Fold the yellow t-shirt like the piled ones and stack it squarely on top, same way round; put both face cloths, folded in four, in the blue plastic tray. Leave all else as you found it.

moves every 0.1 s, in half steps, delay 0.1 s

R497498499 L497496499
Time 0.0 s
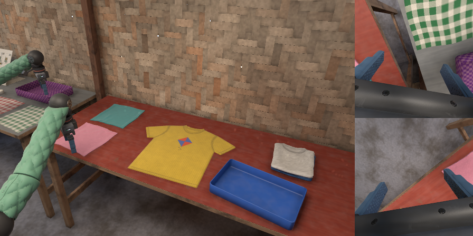C530 R377680502500600500446500584110e352676389 L290671640500600500446500584110e176668654

R497494499 L499494498
R499488498e501496510 L499488498e512496498
R499478498e501486510 L499480498e510486499
R497470499e501476508 L497470499e510476499
R497464499e501470510 L497462499e510470499
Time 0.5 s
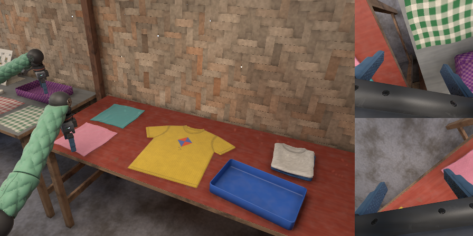C530 R377677502500600500446500584110e352674389 L290669640500600500446500584110e176666654

R499456498e501462510 L497454499e512462498
R499448498e502458512 L499448498e512458498
R499438498e502452512 L499438498e514452497
R497444499e502456512 L497444497e514456497
R497446499e502456512 L497446499e512456498
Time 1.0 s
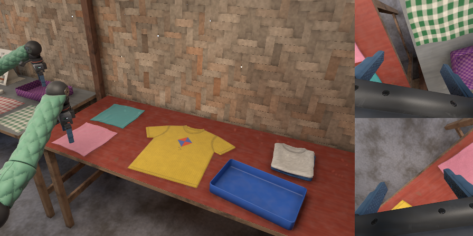C530 R377664502500600500446500584110e352662389 L290656640500600500446500584110e176655654

R497450499e501456510 L499450498e512456498
R499450498e501456510 L499450498e512458498
R499452498e501458510 L499452498e512458498
R497452499e501458510 L497452499e512458498
R497450499e501456510 L497450499e512456498
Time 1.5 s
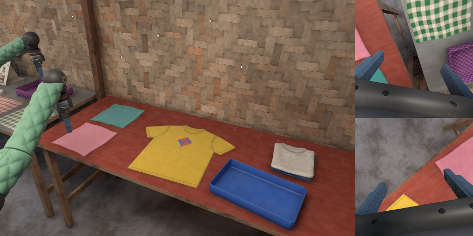C530 R377652502500600500446500584110e352650389 L290643640500600500446500584110e176642654

R497448499e501456510 L497448499e512456498
R499450498e502458512 L497450497e512458498
R499450498e502458512 L499450498e514458497
R499452498e502458512 L499450498e514458497
R497450499e501458510 L499450498e514456497
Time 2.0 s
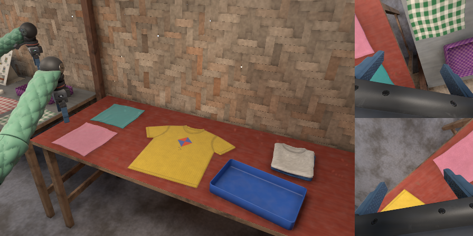C530 R377639502500600500446500584110e352637389 L290631640500600500446500584110e176630654

R497452499e501458510 L497452497e512458498
R497450497e502458512 L497450497e512458498
R497452499e502458512 L497450499e514458497
R497452499e502458512 L499452498e514458497
R499450498e502458512 L499450498e514458497
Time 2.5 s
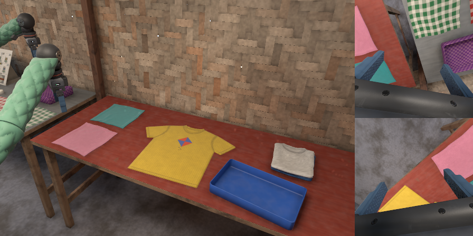C530 R377627502500600500446500584110e352625389 L290618640500600500446500584110e176617654

R499448498e502456512 L499448498e514456497
R497450499e502456512 L497450499e514456497
R497452497e502458512 L497450497e512458498
R497454497e501460510 L497454497e512460498
R499462498e501464510 L499462498e512462498
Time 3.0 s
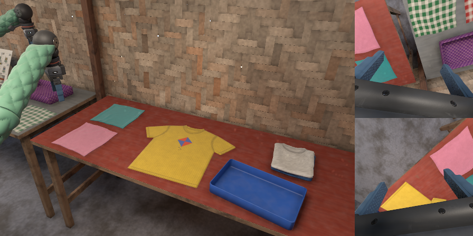C530 R377615502500600500446500584110e352613389 L290606640500600500446500584110e176605654

R499472498e501472510 L499472498e512472498
R499482498e502484512 L499480498e514484497
R497490499
L497494499
hold
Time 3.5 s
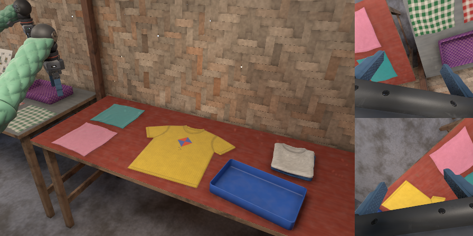C530 R377610502500600500446500584110e352606388 L290602640500600500446500584110e175598654

hold
hold
B500499500
L499496496 B501497501
B503493502
B505489504
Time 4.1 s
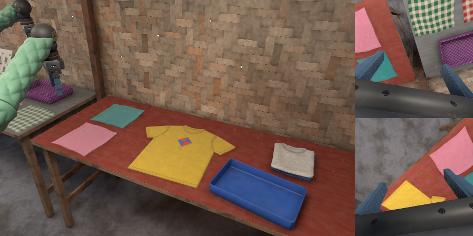C530 R377610502500600500446500584110e352606388 L290601640500600500446500584110e175598654

B507485505
B509481506
B511476507
B513472508
B515468510
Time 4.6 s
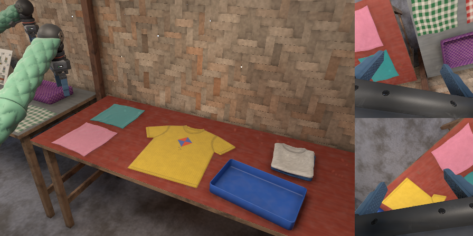C530 R384610501500600500444500583110e362606387 L295601637500600500444500583110e180598649

B516465511
B518461512
B519458512
B521455514
B522452515
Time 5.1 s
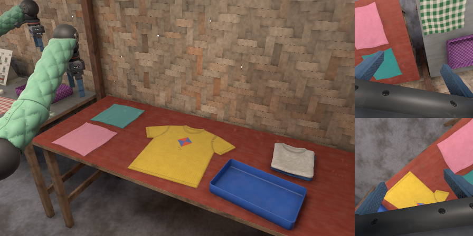C530 R400610498500600500441500581110e383606383 L305601631500600500441500581110e190598638

B524449516
B525446517
B526443517
B527442517
B528440519
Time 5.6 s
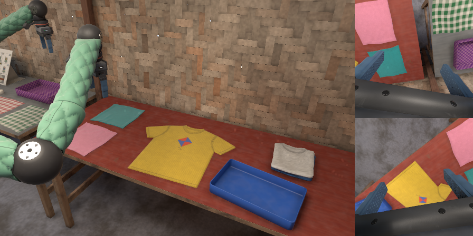C530 R423610496500600500436500577110e412606380 L320601623500600500436500577110e205598623

B529438520
B530437519
B531436519
B532432521
B532431522
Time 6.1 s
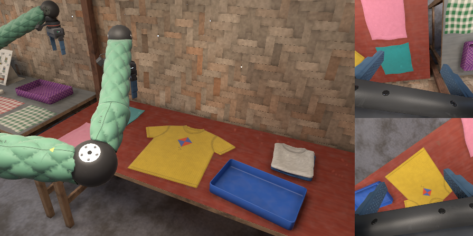C530 R451610494500600500431500572110e448606379 L340601614500600500431500572110e225598606

B532432521
B532432521
B532431521
B532433521
B532432521
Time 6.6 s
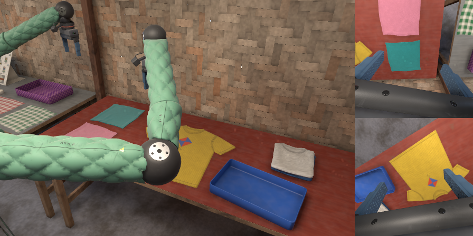C530 R482610496500600500425500567110e488606380 L362601606500600500425500567110e247598589

B532431521
B532433521
B531434520
B530435520
B529438519
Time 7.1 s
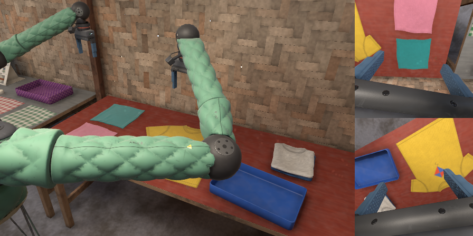C530 R512610499500600500421500561110e527606384 L384601600500600500421500561110e271598574

B529440519
B528440519
B527443518
B526445517
B524448516
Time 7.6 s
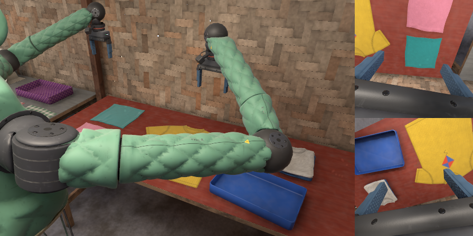C530 R538610504500600500417500555110e562606391 L403601596500600500416500555110e293598562

B522451515
B521454514
B520457513
B518461512
B517463511
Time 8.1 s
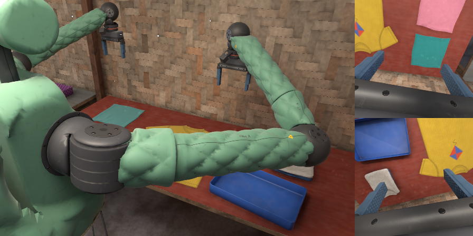C530 R560610509500600500414500551110e588606397 L420601593500600500414500550110e311598554

B515468510
B513471509
B511475508
B510479507
B508484505
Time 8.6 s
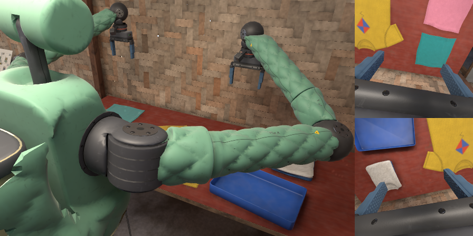C530 R573610513500600500412500547110e606606402 L430601592500600500412500547110e323598549

B506487504
B504492503
B502496501
hold
hold
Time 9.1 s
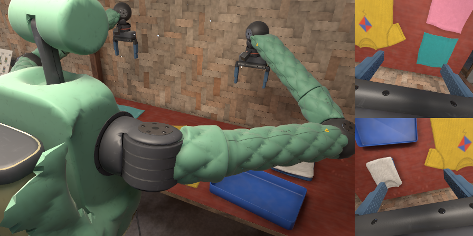C530 R578610515500600500411500546110e612606405 L434601592500600500411500546110e327598548

hold
hold
hold
hold
hold
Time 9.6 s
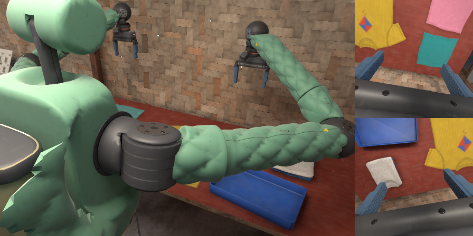C530 R578610515500600500411500546110e612606405 L434601592500600500411500546110e327598548

hold
R506516498503506497500e501496497
R512538498504514494500e507484483
R519562500507522491500e511470471
R525576500509526489500e512466466
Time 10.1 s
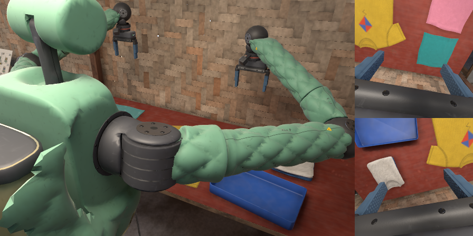C530 R579616515503600501415502552110e613604402 L434601592500600500411500546110e327598548

R529582498511528488500e507492472
R527582499511530488500e504518480
R526586502511530488500
R526586502513528487500 L499498498
R527584499511528488500
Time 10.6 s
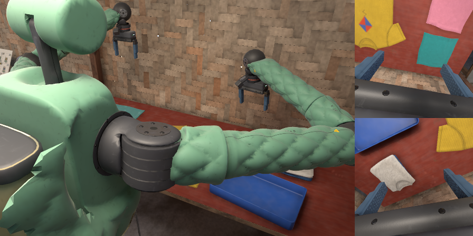C530 R587638516515598508432505573110e616602393 L434601592500600500411500546110e327598548

R527582499510528486500
R527582499510530486500
R525584500511528488500
R525580500511528488500
R525584500510528486500
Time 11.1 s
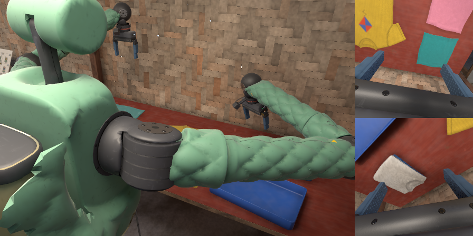C530 R594661517529595511454504588110e615611389 L434601592500600500411500546110e327598548

R527582499510530486500
R527578497511528488500
R520562497509522489500
R512542498506514492500
R504518499503508497500
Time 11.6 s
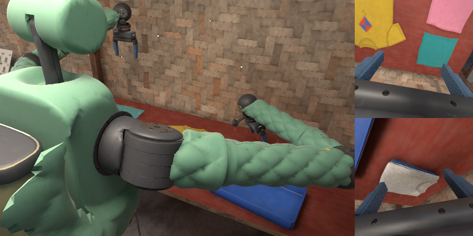C530 R601681517542590509476501597110e614620389 L434601592500600500411500546110e327598548

hold
R499498498
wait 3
R497496499
R497494497
hold
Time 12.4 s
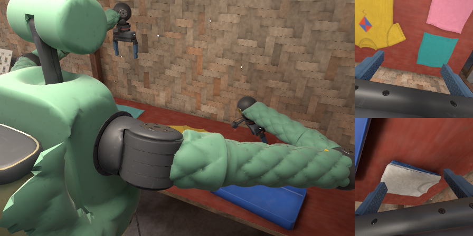C530 R601683517543590509478500598110e613621390 L434601592500600500411500546110e327598548

hold
hold
R477492495501496502460 L511506501500500500460e520492508
R453486493499492503460 L524518502500500500460e522480509
R427482491498486505460 L537530504500500500460e525470510
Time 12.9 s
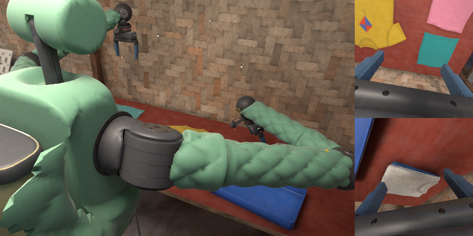C530 R598682516542590510477500597110e613621390 L436603593500600500411500546110e327597548

R411480488496484508460 L545536508502498499460e527464512
R402482487494482508460e496508520 L548542509502498499460e532464512
R402482487494482508473e492502532 L549542506500498500476e536466513
R402488487494484508500 L547544507e541488513
R401488488495484510500 L549548506e550510515
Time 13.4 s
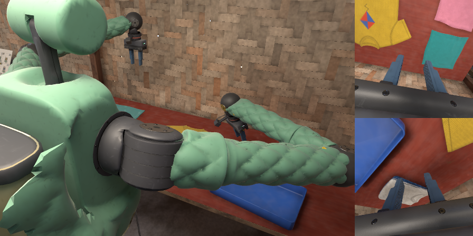C530 R574678513534593512462502592040e613621393 L448614595499600500411499545040e332588550

R403490489497482510500 L547550507501500497500
R404494487495482510500 L549552506
R403488489494482508500 L549546506502498499500
R401494488494482508500 L548552504
R402496487496482508500 L546554505
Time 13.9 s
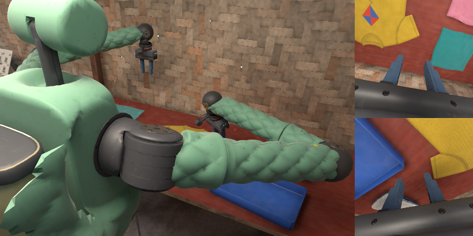C530 R549676511525596513448502585040e610624401 L461628597500600500410500544040e342591553

R405496488497484510500 L548554504
R403498489495484510500 L548556504499498498500e556524510
R402498487495482510500 L548554504
R405498488494482508500 L544556504
R404500487494482506500 L545560501
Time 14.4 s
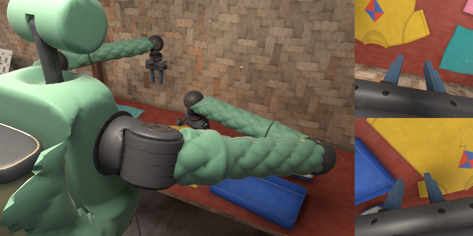C530 R524676508515598512435500576040e605627412 L473643599500600499410500543040e353597555

R405502488494482506500 L546558505502498499500
R403506489494480506500 L548562504
R405512488494480506500 L546562503
R407516488493482505500 L545564501502498499500
R405520488493482505500 L547566501
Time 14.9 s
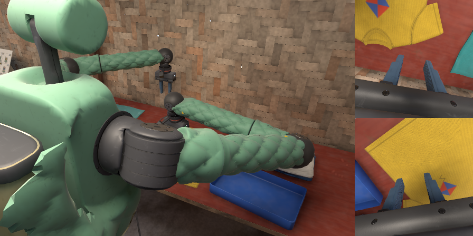C530 R499679506508599509423501563040e597633427 L485660601500600500409500542040e365605556

R406522490495480504500 L546568503
R408526490496480506500 L545570501500498500500
R409530487494482506500 L545572501
R407532488493482505500 L545576501
R409532489493482505500 L543572502
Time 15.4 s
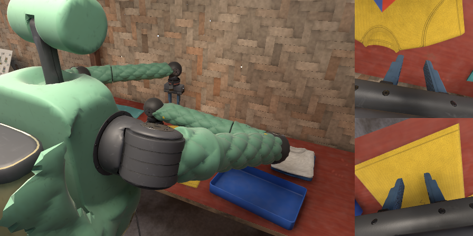C530 R474686504503600504413501549040e584640441 L497679602500600500409500541040e378615555

R427526491495484504500 L534558501502498499500
R451516494497488503500 L523538500
R477506493 L513516495
hold
hold
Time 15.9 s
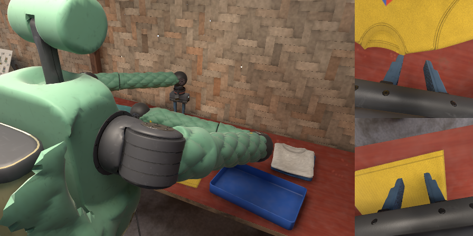C530 R460691502501600500408501540040e574645451 L504691603500600500408500540040e387622553

hold
hold
hold
L501494497
R501498497
L501494496
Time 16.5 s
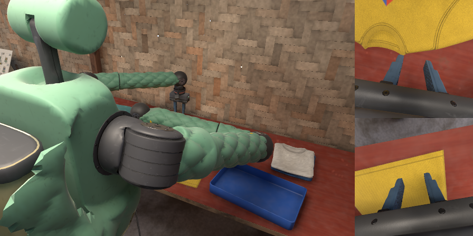C530 R460691502501600500408500540040e574646451 L504691603500600500408500540040e387622553

hold
hold
hold
R500510500 L501510497
R500524500 L501524497
R500540500 L499540498e527522493
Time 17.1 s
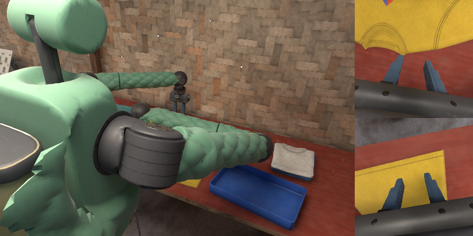C530 R461692502501600500408500540040e574646450 L504692603500600500408500540040e388623553

R501548502501500502500 L499550498e529524492
R501552502 L499554498
R501556502 L499556498
R499554503500500500500 L499554498500500500500
R499552503 L497552499
